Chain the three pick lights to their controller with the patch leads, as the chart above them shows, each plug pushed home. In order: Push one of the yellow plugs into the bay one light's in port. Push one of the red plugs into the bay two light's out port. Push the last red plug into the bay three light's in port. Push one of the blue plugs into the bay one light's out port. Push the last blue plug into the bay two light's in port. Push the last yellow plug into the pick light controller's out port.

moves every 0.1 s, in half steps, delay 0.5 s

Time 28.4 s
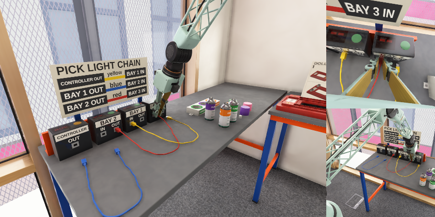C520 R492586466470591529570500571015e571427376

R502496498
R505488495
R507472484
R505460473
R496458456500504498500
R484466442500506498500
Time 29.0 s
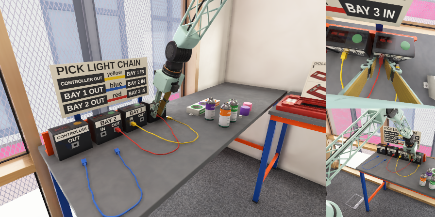C520 R492586466470591529570500571035e570427375

R466480425500510498500
R456490412500512498500
R447496406500512498500
R442498403498512498500
R442496403498512498500
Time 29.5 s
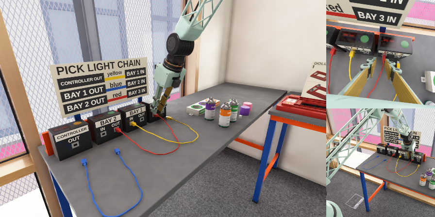C520 R492578459470591530571500570035e571418371

R442498401500512498500
R444500402500514498500
R444502404500514498500
R447510408500512500500
R452516413500508500500
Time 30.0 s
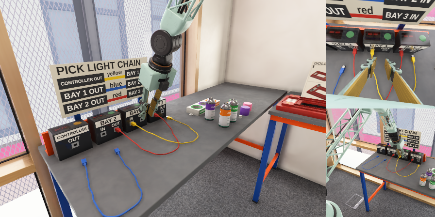C520 R479575435473591533578500562035e561410357

R458522424498504500500
R462526434
R468528447
R476524458
R485516470
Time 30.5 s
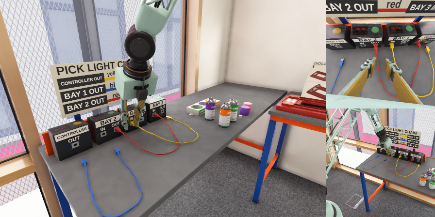C520 R465576410478591536585500553035e548409339

R491510481
hold
hold
hold
R500506500500500500493
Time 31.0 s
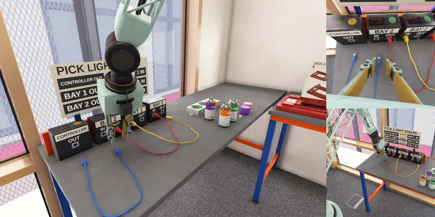C520 R456582395478591536585500552035e539413329

R498512502
R497522505
R495528507
R495534505
R495536505
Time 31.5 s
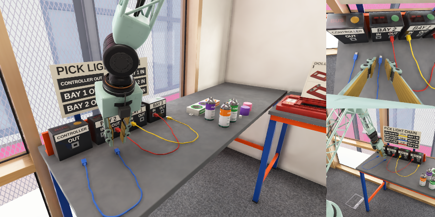C520 R456583394478591536585500552035e538414328

R497534505
R497528505
R498518502
R500510500
R500504500
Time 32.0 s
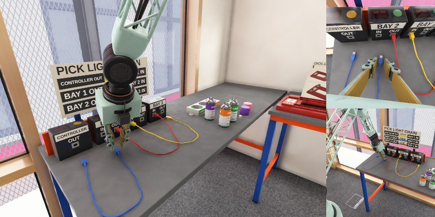C520 R455590395479591535585500552028e536419330

R500500500500498500500
hold
R500500500500500500472
hold
hold
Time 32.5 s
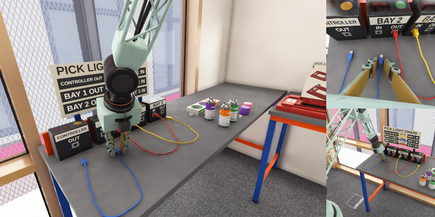C520 R454596395478591536585500552028e535424331

hold
hold
hold
hold
hold
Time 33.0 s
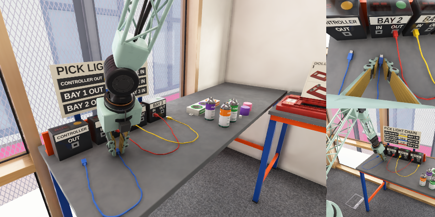C520 R454596395478591536585500553016e535424331

R500496502
R500492502
R505482505
R508472511
R516460520
R523450528498498500500
R536448540498496500500
R544452553498494498500
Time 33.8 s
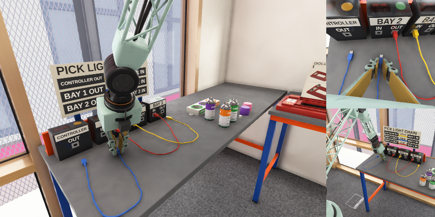C520 R454595396478591536585500553015e535424331

R552466566500490498500
R560478575500488498500
R563488578500486500500
R561492579498486500500
R556498573500488500500
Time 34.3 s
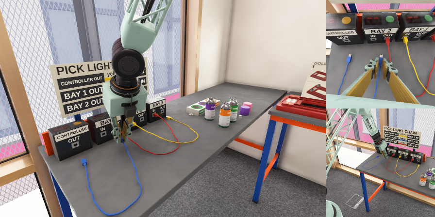C520 R459584402477591535584500554015e541415334

R551500570500488500500
R544506565502490500500
R534512565500490502500
R521520559500492502500
R509524549502494502500
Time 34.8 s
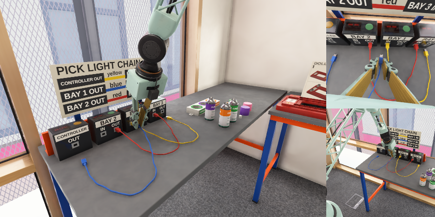C520 R474578421474591532578500563015e554409348

R498526537
R492524524
R492516514502500500500
R497510505
R496506503
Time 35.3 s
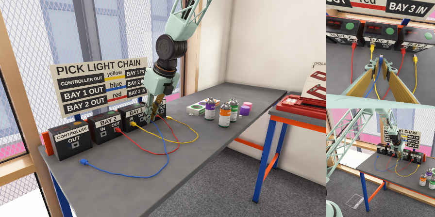C520 R484581438471591529572500570015e563413360

hold
hold
hold
R498500502
R497500505
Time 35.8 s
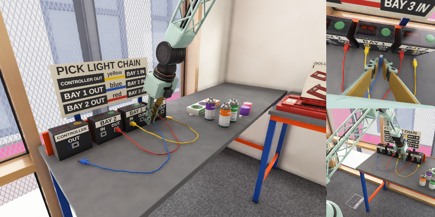C520 R483586444471591530571500571015e562420364

R493500507
R488500512
R486500515
R484500515
R488500512
R488500510
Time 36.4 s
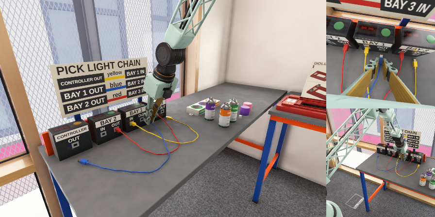C520 R483586445471591530571500571015e562420364

R490500510
R488500512
R488500512
R488500512
R488500512
